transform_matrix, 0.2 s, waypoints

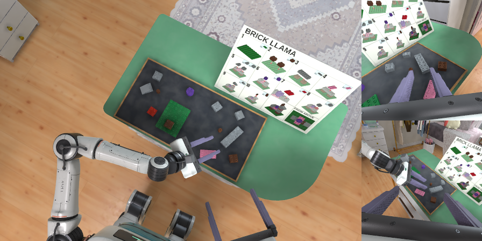R 390 -183 1058, 61 50 -62, 64 -77 0, 128. L 541 -83 882, 60 -53 -60, -67 -74 0, 46. Camera 418 -13 1877, 16 8 -98, 40 -92 -1
right matrix: 0.473 0.640 0.605 0.390 0.394 -0.768 0.505 -0.183 0.788 0.000 -0.616 1.058; gripper: 0.128
left matrix: 0.444 -0.668 0.597 0.541 -0.404 -0.744 -0.533 -0.083 0.800 -0.005 -0.600 0.882; gripper: 0.046

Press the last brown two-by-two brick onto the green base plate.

right matrix: 0.473 0.641 0.604 0.391 0.393 -0.767 0.507 -0.182 0.789 -0.003 -0.615 1.059
left matrix: 0.374 -0.771 0.515 0.539 -0.451 -0.637 -0.625 -0.126 0.810 0.001 -0.587 0.878
